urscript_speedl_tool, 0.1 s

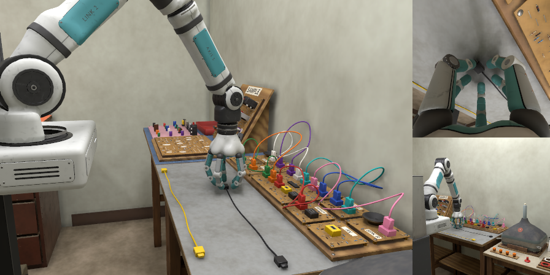R 60 347 947, -1 100 1, 15 1 -99, 45, tips 0 -30 146, 29 -9 147, 18 25 147, -18 25 147, -29 -9 147. Base. Camera 373, 0 22 98, 100 0 0

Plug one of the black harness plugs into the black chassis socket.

speedl(in_tool([0.006, 0.001, 0.026, 0.00, 0.00, 0.00]), a=5)
rq_move(184)
set_thumb([0.000, 0.000, 0.000])
set_index([0.000, 0.000, 0.000])
set_middle([0.000, 0.000, 0.000])
set_ring([0.000, 0.000, 0.000])
set_little([0.000, 0.000, 0.000])
set_base([0.000, 0.000, 0.00])
